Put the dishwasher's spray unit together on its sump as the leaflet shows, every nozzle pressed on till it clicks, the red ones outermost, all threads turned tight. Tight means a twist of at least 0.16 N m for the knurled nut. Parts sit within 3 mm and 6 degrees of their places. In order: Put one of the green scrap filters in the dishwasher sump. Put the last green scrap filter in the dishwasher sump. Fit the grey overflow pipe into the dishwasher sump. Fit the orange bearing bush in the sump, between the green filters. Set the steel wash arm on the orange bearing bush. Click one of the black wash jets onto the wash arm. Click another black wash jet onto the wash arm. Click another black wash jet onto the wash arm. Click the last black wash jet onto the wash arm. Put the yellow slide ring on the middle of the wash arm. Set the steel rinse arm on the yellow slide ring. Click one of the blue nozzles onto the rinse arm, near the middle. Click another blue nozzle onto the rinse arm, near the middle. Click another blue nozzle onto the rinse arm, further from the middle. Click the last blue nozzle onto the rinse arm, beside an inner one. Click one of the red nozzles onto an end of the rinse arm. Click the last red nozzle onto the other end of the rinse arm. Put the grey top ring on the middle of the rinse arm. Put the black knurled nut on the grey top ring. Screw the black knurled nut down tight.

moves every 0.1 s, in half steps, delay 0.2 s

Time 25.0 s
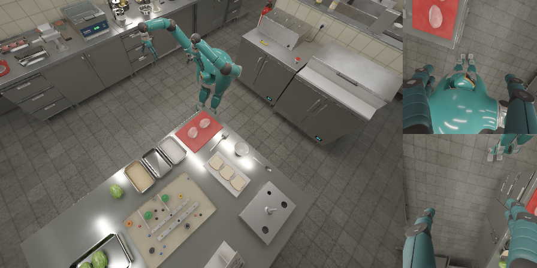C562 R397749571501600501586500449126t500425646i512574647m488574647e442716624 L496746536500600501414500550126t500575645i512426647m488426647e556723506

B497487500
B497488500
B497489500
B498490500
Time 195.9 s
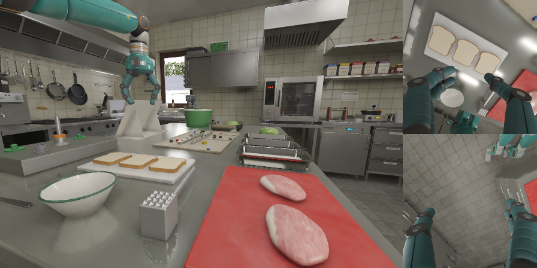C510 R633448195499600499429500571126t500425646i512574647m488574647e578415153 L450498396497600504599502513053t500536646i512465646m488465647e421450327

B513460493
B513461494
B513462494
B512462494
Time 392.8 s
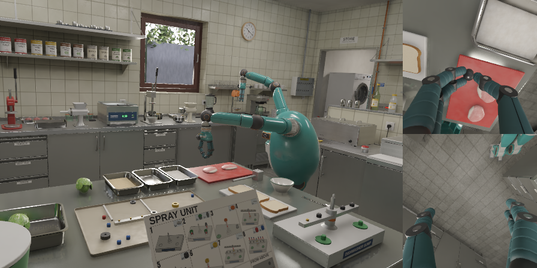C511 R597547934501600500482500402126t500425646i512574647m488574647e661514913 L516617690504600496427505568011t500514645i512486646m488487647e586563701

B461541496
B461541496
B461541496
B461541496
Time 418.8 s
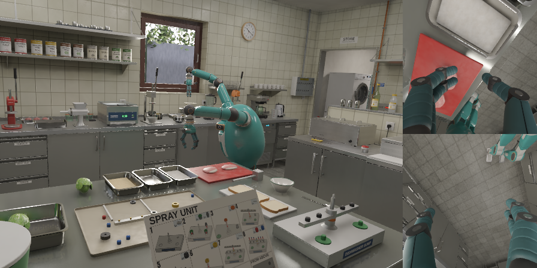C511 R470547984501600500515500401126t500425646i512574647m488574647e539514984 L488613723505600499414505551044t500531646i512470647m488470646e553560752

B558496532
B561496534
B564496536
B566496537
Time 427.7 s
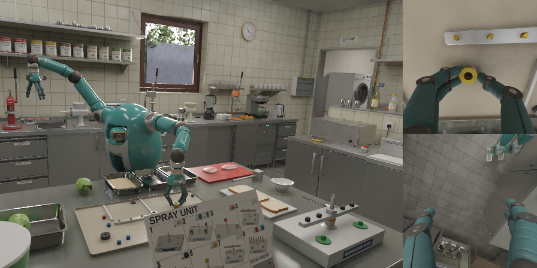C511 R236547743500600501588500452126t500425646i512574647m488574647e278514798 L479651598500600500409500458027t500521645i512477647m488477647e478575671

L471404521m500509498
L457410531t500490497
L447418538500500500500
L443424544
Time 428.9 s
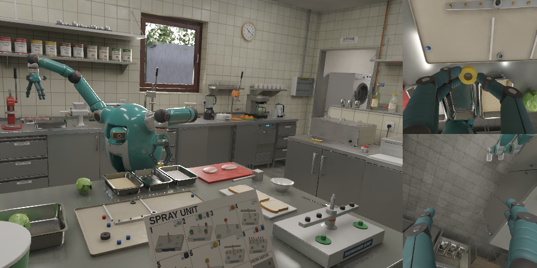C511 R236547743500600501588500452126t500425646i512574647m488574647e278514798 L456609617500600500409500458025t500520645i512478646m488478647e488554684

hold
hold
B497501499
B493502498
B489503496
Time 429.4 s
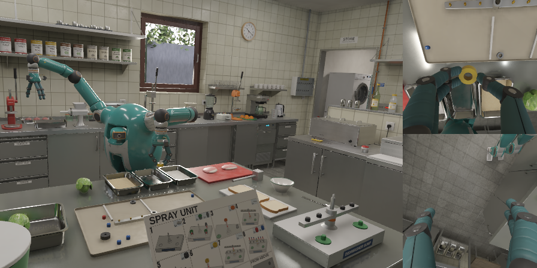C511 R236547743500600501588500452126t500425646i512574647m488574647e278514798 L456609617500600500409500458025t500520645i512478646m488478647e488555684

B485504494
B480505492
B475507490
B471508489
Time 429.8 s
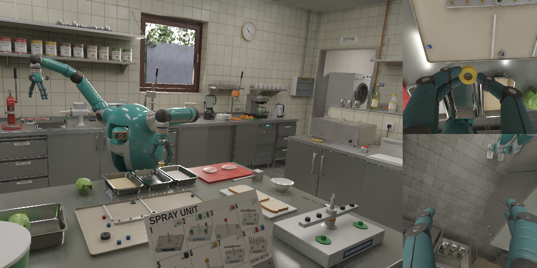C511 R238547748501600501587500451126t500425646i512574647m488574647e281514803 L457609619500600500409500459025t500520645i512478646m488478647e490555686

B467509487
B463510486
B459512484
B455513483
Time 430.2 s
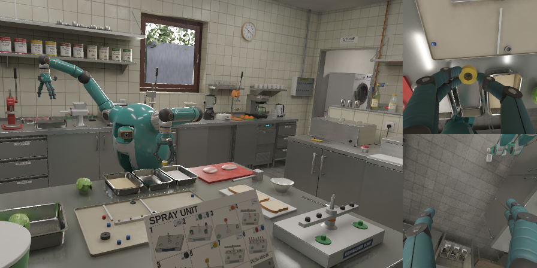C511 R246547761501600501586500448126t500425646i512574647m488574647e291514815 L461609626500600500408500462025t500520645i512478646m488478647e496555692

B452514482
B448514480
B445515479
B442516478
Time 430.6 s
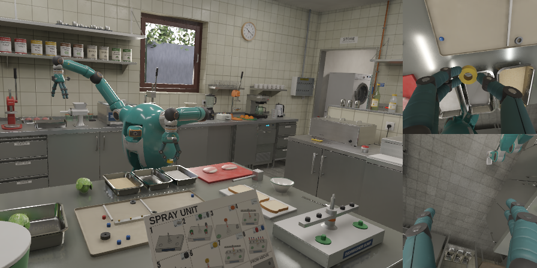C511 R260547782501600501583500444126t500425646i512574647m488574647e307514834 L467609636500600500406500466025t500520645i512478646m488478647e506555700

B440518477
B438518475
B436519475
B433519474
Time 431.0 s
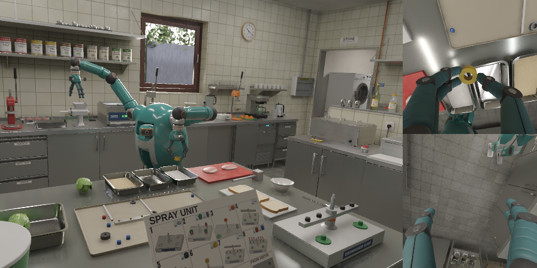C511 R279547809501600501579500439126t500425646i512574647m488574647e330514857 L476609649500600500404500473025t500520645i512478646m488478647e519555710

Li500508498m500510497 B431520474
B430520473
B429521473
B428521472
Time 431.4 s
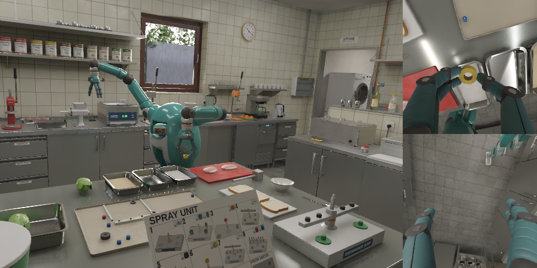C511 R303547838501600501574500433126t500425646i512574647m488574647e358514882 L487609663500600500402500480025t500520645i512478646m488478647e535555721

B428521472
B428521472
B428521472
B428521472
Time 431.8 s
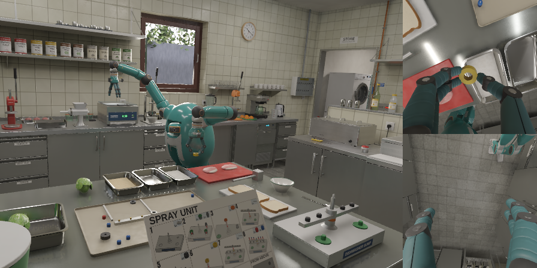C511 R329547863501600501569500427126t500425646i512574647m488574647e390514906 L499609676500600500401500488025t500520645i512478646m488478647e553555731

B429521472
B430521473
B431520474
B432519474
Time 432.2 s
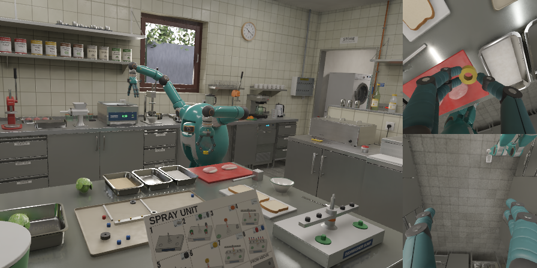C511 R364547894501600500562500421126t500425646i512574647m488574647e425514928 L516609691500600500400500497025t500520645i512478646m488478647e572555739

B433519474
B436519475
B438518476
B441517477
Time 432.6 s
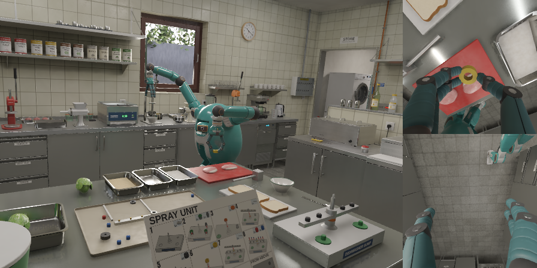C511 R392547914501600500556500417126t500425646i512574647m488574647e459514945 L529609701500600500400500504025t500520645i512478646m488478647e591555746

B444516478
B447515480
B449514481
B453513482
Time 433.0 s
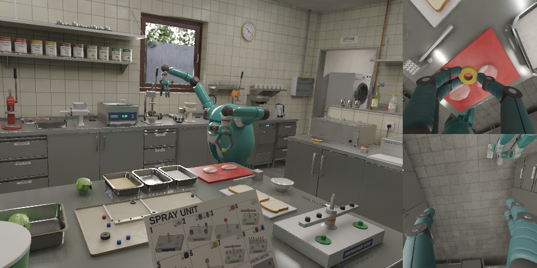C511 R425547934501600500549500413126t500425646i512574647m488574647e490514958 L545609711500600500401500512025t500520645i512478646m488478647e608555750

B457512483
B461511485
B464510486
B468509488
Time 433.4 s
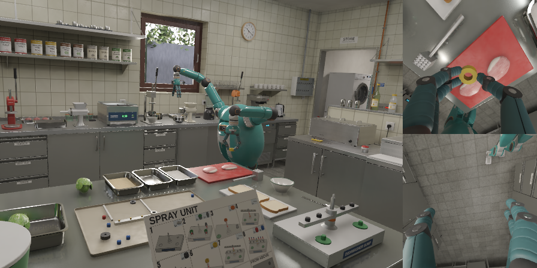C511 R449547947501600500544500410126t500425646i512574647m488574647e515514967 L557609717500600500402500518025t500520645i512478646m488478647e621555753

B473508490
B478506491
B482505493
B486503495
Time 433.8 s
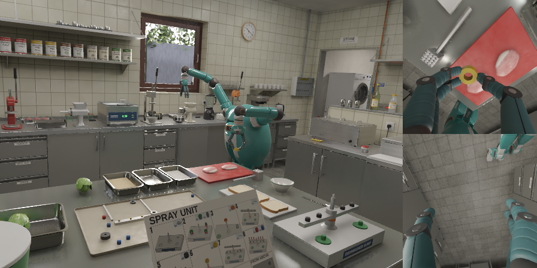C511 R466547954501600500541500409126t500425646i512574647m488574647e533514972 L565609721500600500402500521025t500520645i512478646m488478647e631555754

B490502497
B495501498
hold
B500502499
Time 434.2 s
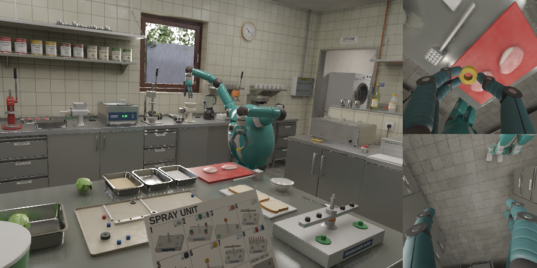C511 R473547958501600500539500408126t500425646i512574647m488574647e540514975 L568609722500600500403500523025t500520645i512478646m488478647e635555755

B500504499
B499506499
B498507500
B497509499
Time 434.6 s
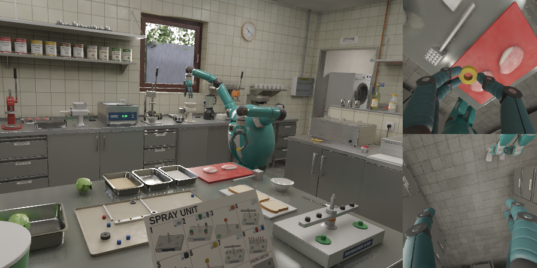C511 R473547957501600500539500408126t500425646i512574647m488574647e541514974 L568609722500600500403500523025t500520645i512478646m488478647e635555754

B497510498
B497512498
B497514498
B496515498
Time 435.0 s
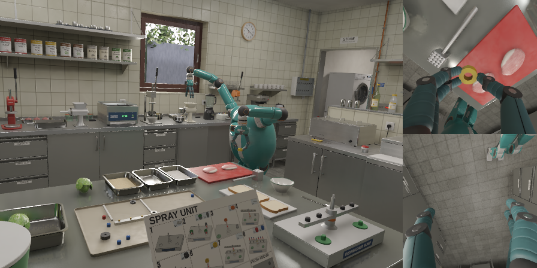C511 R476547955501600500539500408126t500425646i512574647m488574647e544514972 L570609719500600500403500523025t500520645i512478646m488478647e637555751

B496517498
B496519498
Lt500491497m500510496 B496520497
B495521497
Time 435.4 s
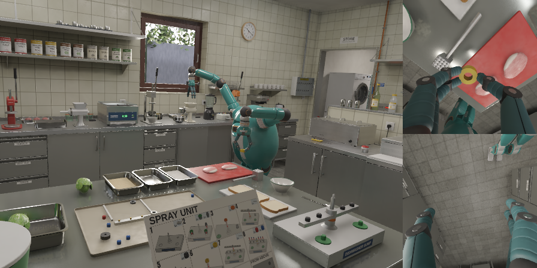C511 R481547950501600500538500408126t500425646i512574647m488574647e548514967 L573609714500600500403500524025t500520645i512478646m488478647e640555746

B494523497
B494525497
B494526496
B494527496
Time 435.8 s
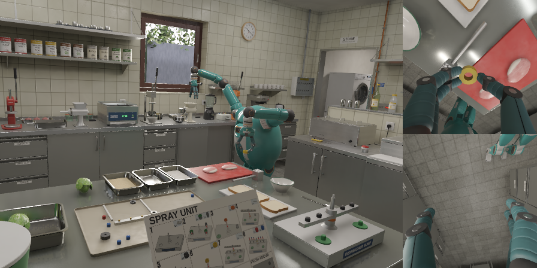C511 R486547944501600500538500407126t500425646i512574647m488574647e555514959 L576609707500600500403500525025t500520645i512478646m488478646e644555738

B493528496
B493530496
B493531496
B493532496
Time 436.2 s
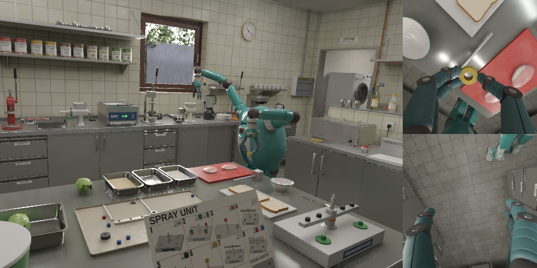C511 R494547935501600500536500407126t500425646i512574647m488574647e563514950 L582609697500600500403500526025t500520645i512478646m488479646e650555728

B492533495
B492534495
B492535495
B492536495
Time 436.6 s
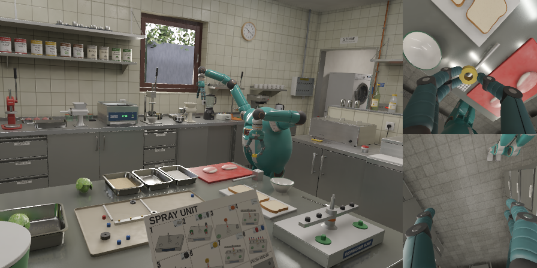C511 R503547925501600500535500406126t500425646i512574647m488574647e572514939 L588609686500600500404500527025t500520645i512478646m488479646e656555716

B492537495
B491538495
B491539495
B491539495
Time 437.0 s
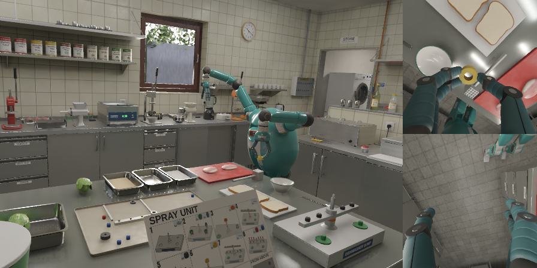C511 R513547914501600500534500406126t500425646i512574647m488574647e582514927 L594609673500600500404500529025t500520645i512478646m488479646e663555702

B491539494
B491540494
B491540494
B491540495
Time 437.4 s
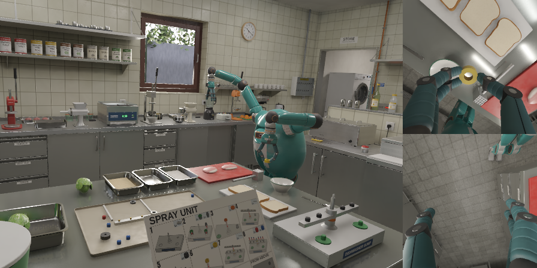C511 R523547903501600500532500405126t500425646i512574647m488574647e593514913 L600609661500600500405500530025t500520645i512478646m488479646e670555687

B490541495
B490542494
B490542494
B491541494
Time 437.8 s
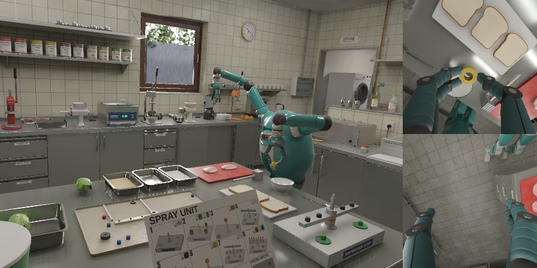C511 R533547890501600500531500405126t500425646i512574647m488574647e604514899 L607609647500600500405500532025t500520645i512479646m488479646e677555671

B491541495
B491541494
B490541494
B490541494
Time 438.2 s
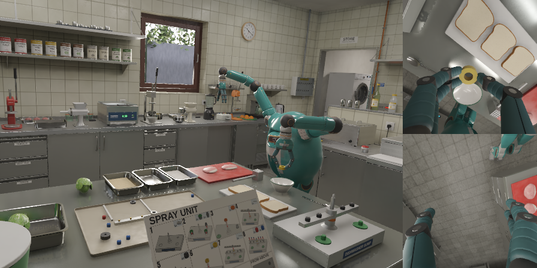C511 R546547874501600500529500404126t500425646i512574647m488574647e615514884 L614609630500600500406500533025t500520645i512479646m488479646e684555655

B491540495
B491540495
B491539495
B491539494
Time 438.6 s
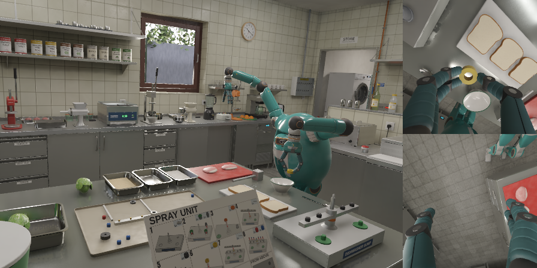C511 R557547861501600500527500404126t500425646i512574647m488574647e625514869 L621609615500600500406500535025t500521645i512479646m488479646e691555639

B491538494
B491538495
B491537495
B492536495
